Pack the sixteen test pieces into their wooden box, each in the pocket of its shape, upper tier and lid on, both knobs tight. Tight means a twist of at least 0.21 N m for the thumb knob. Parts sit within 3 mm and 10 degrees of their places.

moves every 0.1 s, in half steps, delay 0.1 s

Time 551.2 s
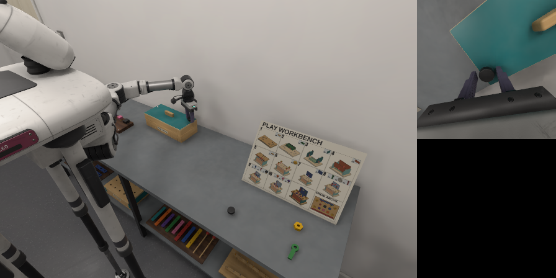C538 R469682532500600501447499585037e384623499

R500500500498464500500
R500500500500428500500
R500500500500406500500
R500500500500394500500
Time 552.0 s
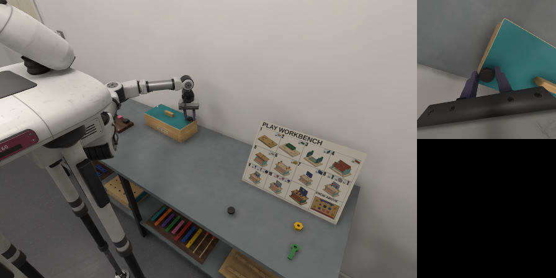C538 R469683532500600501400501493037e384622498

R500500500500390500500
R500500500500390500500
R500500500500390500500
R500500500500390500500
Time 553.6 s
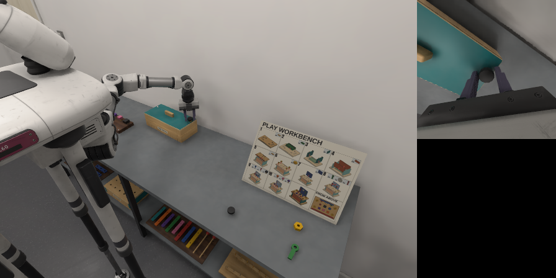C538 R469682532501600501594499534037e386610497

R500500500500420500500
R500500500500450500500
R500500500500476500500
hold
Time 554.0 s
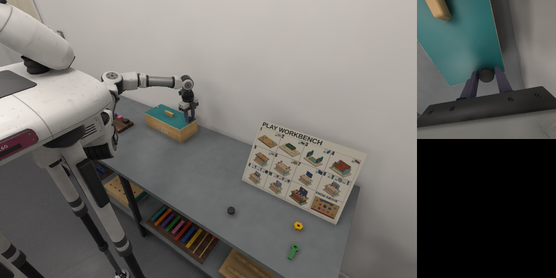C538 R469683532501600501566499575037e386609497

hold
R500500500500502502485
hold
R500500500500500500500
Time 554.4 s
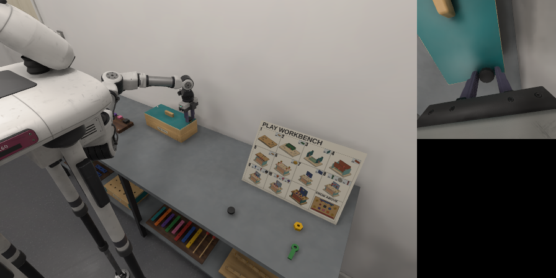C538 R469682532501600501564499577037e386608497

hold
hold
hold
R500500500500536500500
R500500500500574500500
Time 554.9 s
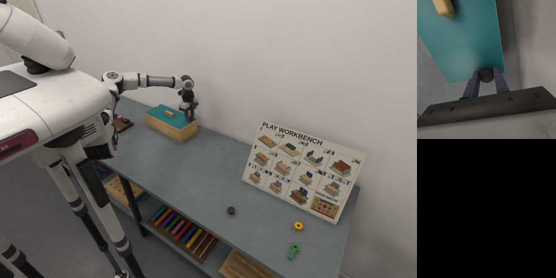C538 R469683532500600500567499575030e386609497

R500500500500596498500
R500500500500606498500
R500500500500610498500
R500500498500610498500
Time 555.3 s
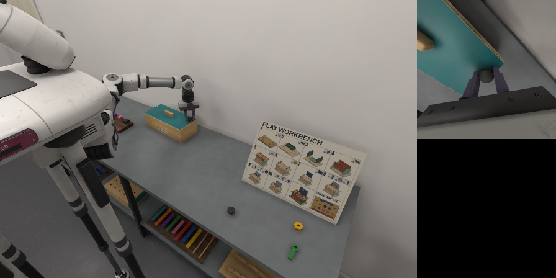C538 R469683532500600500598500521030e386611497

R500500498500610498500
R500500498500610498500
R500500500500610498500
R500500500500610500500
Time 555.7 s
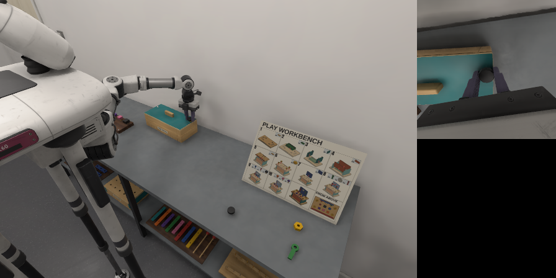C538 R469683532500600501575500434030e385615498

R500500500500610500500
R500500500500610500500
R500500500500610500500
R500500500500610500500
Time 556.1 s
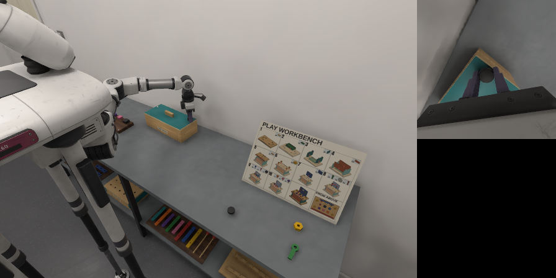C538 R469683532501600501513501401030e385617498

R500500500500610500500
R500500500500610500500
R500500500500610500500
R500500500500612500500
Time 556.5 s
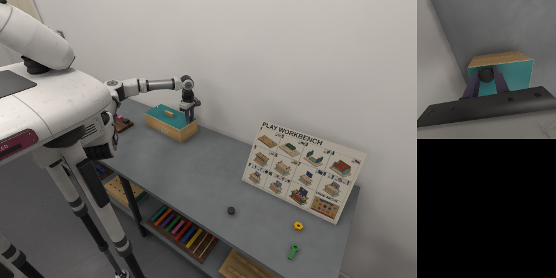C538 R469683532500600500436501423030e384619498

R502500500500612498500
R502500500500610498500
R502500500500610498500
R502500500500610498500
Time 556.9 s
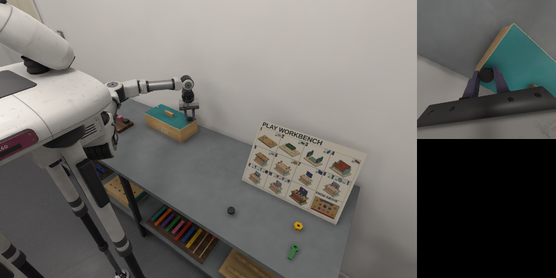C538 R469683532500600500400500506030e384622499

R502500500500610498500
R502500500500606498500
R502500500500580498500
R502500500500550498500
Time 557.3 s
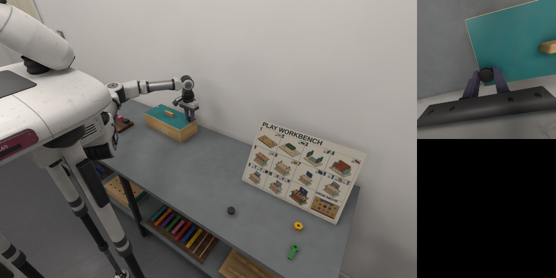C538 R468683532500600500428500569030e384623499

R500500498500526500500
R500500498500512500500
hold
hold
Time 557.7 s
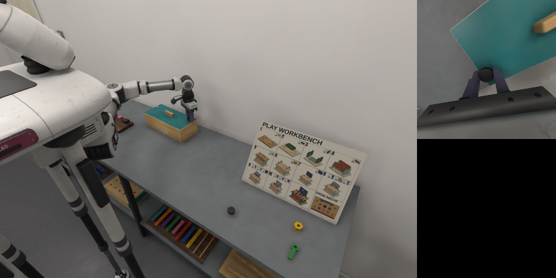C538 R469683532501600500445500583030e384623499

R500500498500502500514
R500500498500502500507
hold
hold
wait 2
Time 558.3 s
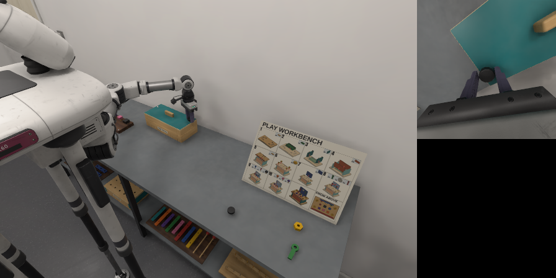C538 R469683532501600500446500584037e384623499

R500500502
hold
hold
hold
R500488500
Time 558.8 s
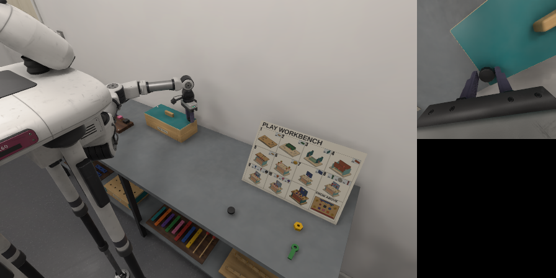C538 R469683532501600500446500584037e384623499

R500474500
R500458498
R504450493500502500500
R511460474500504500500
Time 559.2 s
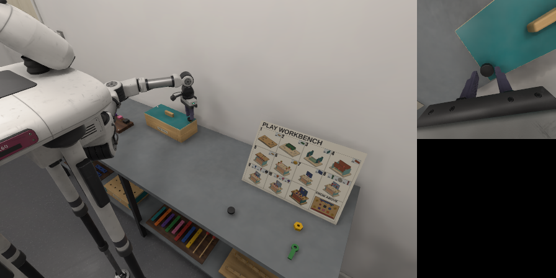C538 R469675532501600500446500584037e384619498

R518478453500506500508
R525492426500510500500
R533498405500512500500
R537500396500512500500
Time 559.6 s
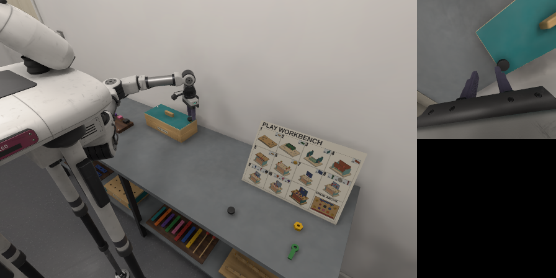C538 R473672519501600501451500587037e384617498

R538500392498514500500
R538500392498514500500
R538500392500514500500
R538500392500514502500
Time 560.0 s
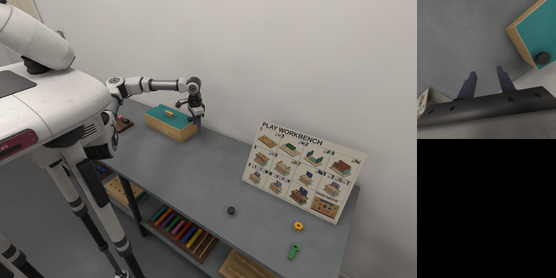C538 R482672496501600501460500592045e389616498

R538500392498514501500
R538500392498514500500
R538500392498514500500
R538500392500514500500
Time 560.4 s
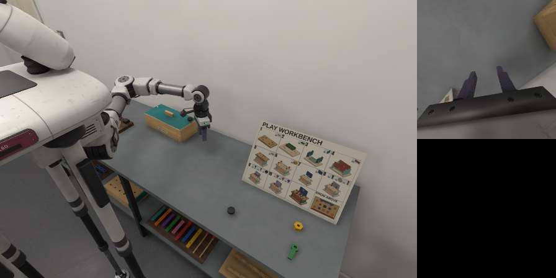C538 R491672469501600501471500596045e404614498

R538500392500514500500
R538502392500514500500
R538502392498514500500
R537500394498514500500
